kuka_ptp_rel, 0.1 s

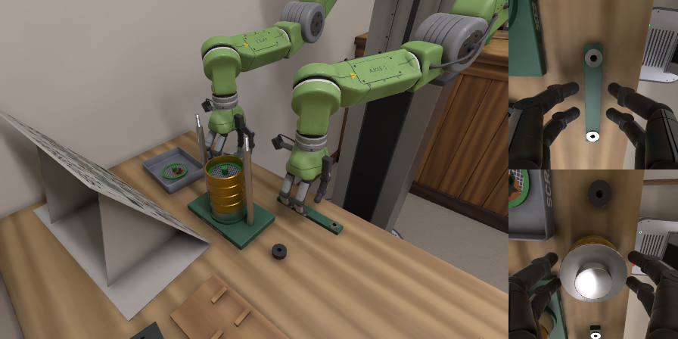R joints -7 -14 56 49 144 112 -35, 485 -149 50, 0 0 -100, -100 -10 0, 86, tips 19 -51 147, 18 51 147, -18 51 146, -18 -52 147. L joints -16 -16 57 48 34 -108 56, 460 87 35, 0 0 -100, -100 -9 0, 35, tips 19 25 147, 18 -25 147, -18 -25 147, -18 25 147. Torso joints 828. Camera 830 355 464, -51 -61 -60, -75 66 -3

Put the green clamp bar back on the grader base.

R: PTP_REL {A1 -0.02, A2 0.55, A3 -1.13, A4 -0.32, A5 0.62, A6 -1.26, A7 0.65}
R: GRIP(86.2)
L: GRIP(34.8)
